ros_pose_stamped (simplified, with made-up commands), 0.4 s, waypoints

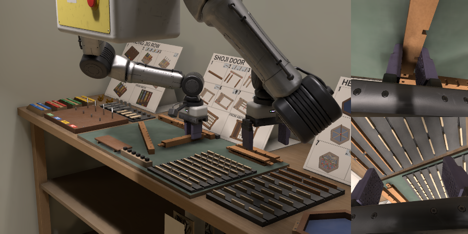R 304 -220 153, 0 0 -100, -96 26 0, 94. L 419 226 39, 0 -1 -100, 0 100 -1, 23. Base. Camera -652 -1125 581, 57 78 -27, 80 -59 -1
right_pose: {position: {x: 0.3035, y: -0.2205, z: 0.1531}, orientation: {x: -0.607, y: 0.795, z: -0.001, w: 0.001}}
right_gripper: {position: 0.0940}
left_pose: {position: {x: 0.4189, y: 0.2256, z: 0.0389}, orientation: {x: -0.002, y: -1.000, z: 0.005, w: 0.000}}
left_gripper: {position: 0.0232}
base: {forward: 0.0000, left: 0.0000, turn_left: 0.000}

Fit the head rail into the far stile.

right_pose: {position: {x: 0.3035, y: -0.2204, z: 0.1531}, orientation: {x: -0.607, y: 0.795, z: -0.001, w: 0.001}}
left_pose: {position: {x: 0.4281, y: 0.2256, z: 0.0343}, orientation: {x: -0.002, y: -1.000, z: 0.008, w: 0.002}}
left_gripper: {position: 0.0000}
